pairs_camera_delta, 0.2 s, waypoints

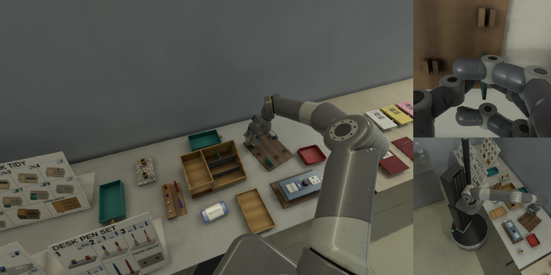R 259 21 1018, -12 60 79, -84 37 -40, 16, tips 0 -20 176, 30 -18 147, 0 19 178, -30 -18 147. Base. Head 38 53. Camera 876, 0 -60 -80

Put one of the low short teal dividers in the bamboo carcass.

position x=+0 y=+0 z=+0 rotation rx=+0.1 ry=+0.0 rz=+0.0 grip=-13 thumb thumb_x=+0 thumb_y=+12 thumb_z=-2 index index_x=+0 index_y=+0 index_z=+1 middle middle_x=+0 middle_y=-7 middle_z=-1 ring ring_x=+0 ring_y=+0 ring_z=+1 | base forward=+0 left=+0 turn_left=+0.0 | head pan=+0.1 tilt=+0.0
